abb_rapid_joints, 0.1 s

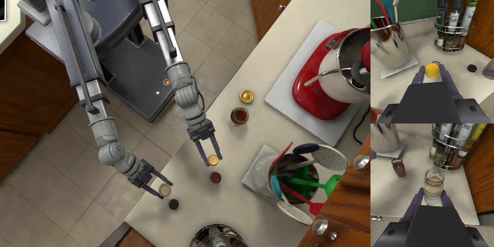R joints 32 42 41 34 -46 -50, 649 -435 1017, 80 -3 -60, 2 -100 8, 42. L joints -34 77 103 -12 -28 18, 719 -251 1051, 79 -41 -46, -43 -90 6, 38. Torso joints 671. Camera 650 -319 1887, -10 13 -99, 80 60 0
T_ROB_R: MoveAbsJ [32.3,41.7,41.3,33.9,-46.4,-49.8], vmax, fine, tool0;
T_ROB_R: g_MoveTo 42.2;
T_ROB_L: MoveAbsJ [-33.9,76.5,103.0,-12.4,-28.0,17.9], vmax, fine, tool0;
T_ROB_L: g_MoveTo 38.0;
Set_torso [671.2];

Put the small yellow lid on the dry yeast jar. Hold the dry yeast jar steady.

T_ROB_R: MoveAbsJ [31.9,39.1,38.8,35.3,-47.7,-52.8], vmax, fine, tool0;
T_ROB_R: g_MoveTo 32.2;
T_ROB_L: MoveAbsJ [-32.7,74.7,101.0,10.2,-25.4,-6.9], vmax, fine, tool0;
T_ROB_L: g_MoveTo 0.0;
